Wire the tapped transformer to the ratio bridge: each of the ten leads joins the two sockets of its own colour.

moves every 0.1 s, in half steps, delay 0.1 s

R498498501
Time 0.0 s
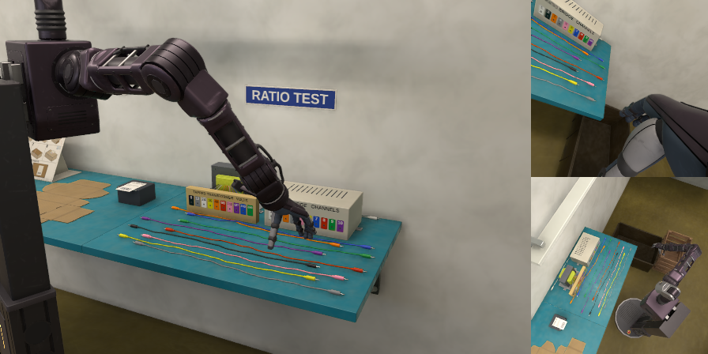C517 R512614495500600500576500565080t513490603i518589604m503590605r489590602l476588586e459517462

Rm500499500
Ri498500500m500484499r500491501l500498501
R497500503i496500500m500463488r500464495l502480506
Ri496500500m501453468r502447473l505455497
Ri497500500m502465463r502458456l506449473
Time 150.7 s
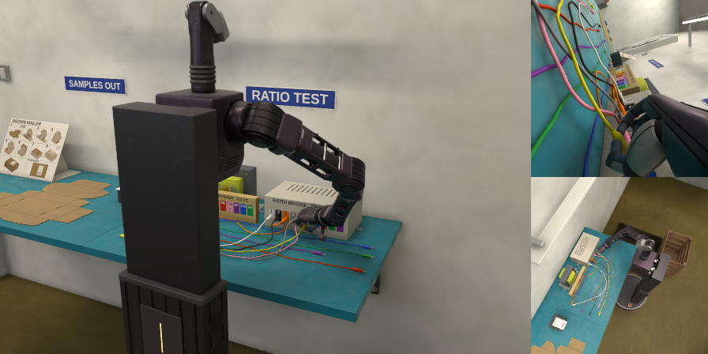C517 R535672645498579562416466541001t515529590i516549592m505538553r491536547l482535543e557597564

R503504510491502480500
R502502508
R501498508
R501498508
hold
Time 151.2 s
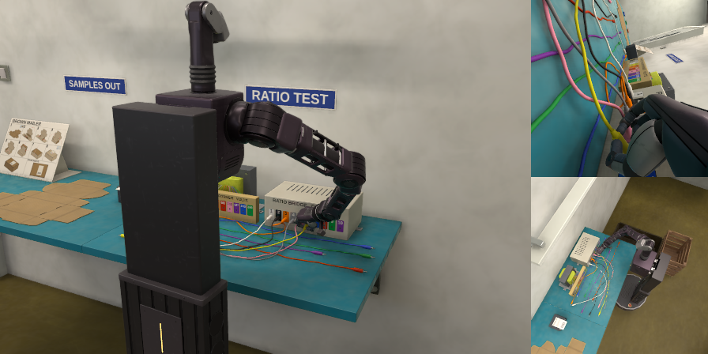C517 R537673647508582557413478544001t515529590i516549592m505538553r491536547l482535543e558594567

hold
Rt501508497i501492496
Rt501509496i501491495
Rt501510495i501490494
Rt501512494i501489493
R496496501t502513493i502488492
R496494499
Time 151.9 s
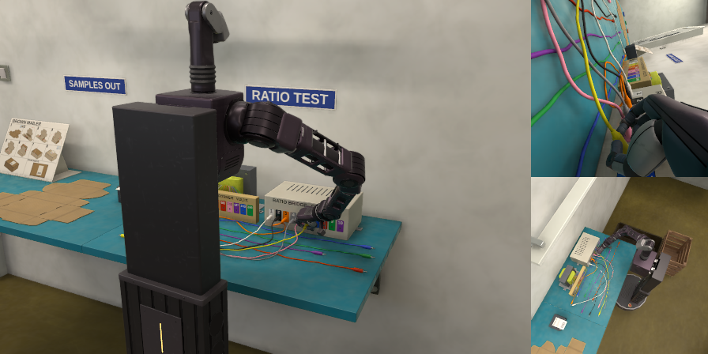C517 R537673647508582557413478544001t514529590i517548592m505538553r491536547l482535543e558594568

R496490499
R499490498
R502494499
R503498503i503487492
R504498505t502516490i503485490
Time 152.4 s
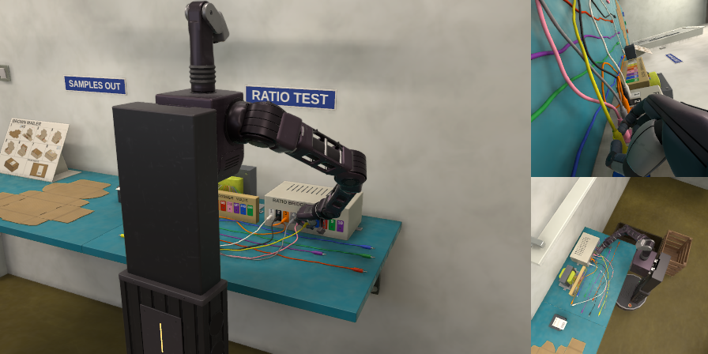C517 R536671647508582557413478543001t515529591i515549592m505538553r491536547l482535543e558593567

R505498509t502519488i504483488
R505500509t503521486i505481486
R504500511t503523484i505479484
R506500511t504525482i506477482
R508500512t504526480i506476480
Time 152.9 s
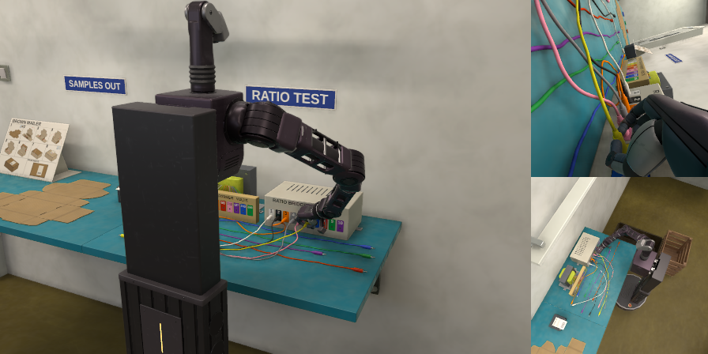C517 R537671649507582557413478543001t515529591i515549592m505538553r491536547l482535543e557593569

R511502513
R511502513
R509504514
R508504518
R509504520
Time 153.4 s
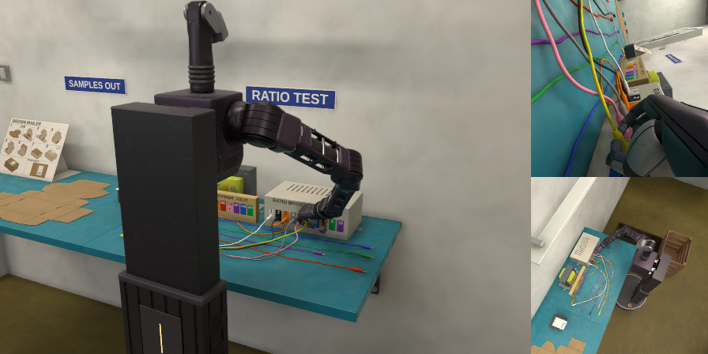C517 R538671650507581558412477543001t515530591i516549592m505538553r491536547l482535543e556593571

R507504523
R509502520
R511502520
R512504519
R510504518
